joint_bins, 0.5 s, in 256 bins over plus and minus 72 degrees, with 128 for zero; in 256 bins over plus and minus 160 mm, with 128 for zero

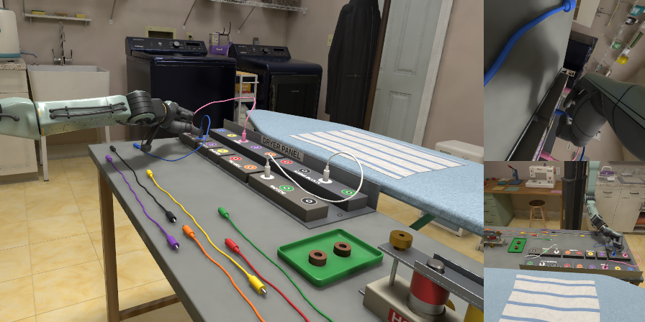R joints 41 0 94 55 -36 -134, 594 -326 53, 60 -71 -37, 77 64 1, 8, tips 20 36 129, 24 73 132, 8 53 78, -13 51 69. Torso joints 684. Base. Camera -463 -716 329, 93 22 -31, 25 -97 6

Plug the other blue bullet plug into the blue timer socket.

124 126 150 89 103 188 62 129 121 128 127 136 127 128 128 134 128 127 133 128 128 128 128
